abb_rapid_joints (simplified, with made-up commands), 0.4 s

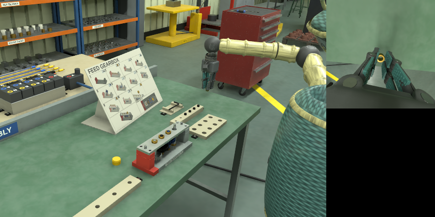R joints 115 66 70 98 -80 -91 -51, 730 -475 877, 0 0 -100, 99 -16 0, 18. Torso joints 452. Base. Camera -40 1022 1527, 52 -73 -44, -80 -60 4
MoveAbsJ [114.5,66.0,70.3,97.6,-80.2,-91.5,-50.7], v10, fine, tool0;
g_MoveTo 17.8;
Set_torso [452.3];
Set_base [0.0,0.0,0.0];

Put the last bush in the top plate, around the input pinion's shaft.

MoveAbsJ [119.6,63.7,73.3,96.8,-76.7,-98.6,-50.1], v300, fine, tool0;
g_MoveTo 0.0;
